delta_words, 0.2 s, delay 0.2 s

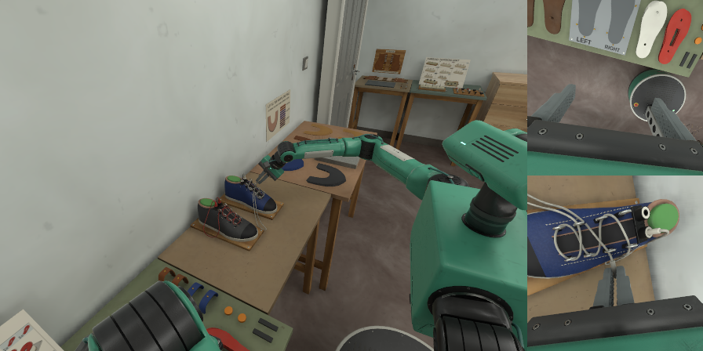R -32 710 1058, -58 80 14, -68 -58 45, 6. L -102 449 118, 0 100 0, 40 0 91, 110. Base. Camera 817, -1 54 84, 100 2 0

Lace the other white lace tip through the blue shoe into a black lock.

R right 59 down 5 away 24 tipnear 5 cw 16 tipright 18 close 5 L near 1 tipaway 0 B500500500
